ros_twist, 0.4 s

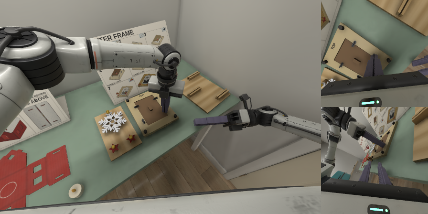R 392 -173 852, 6 99 -15, 36 -16 -92, 26. L 483 -49 832, 1 0 -100, -33 -94 0, 2. Base. Head -4 52. Camera 143 -5 1284, 62 -4 -79, -7 -100 0

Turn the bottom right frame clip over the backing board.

right_twist: {linear: {x: 0.000, y: 0.000, z: 0.000}, angular: {x: 0.00, y: 0.00, z: 0.00}}
right_gripper: {position: 0.026}
left_twist: {linear: {x: 0.008, y: 0.012, z: 0.001}, angular: {x: 0.00, y: -0.01, z: -1.62}}
left_gripper: {position: 0.000}
cmd_vel: {linear: {x: 0.000, y: 0.000}, angular: {z: 0.000}}
head: {pan: 0.00, tilt: 0.00}
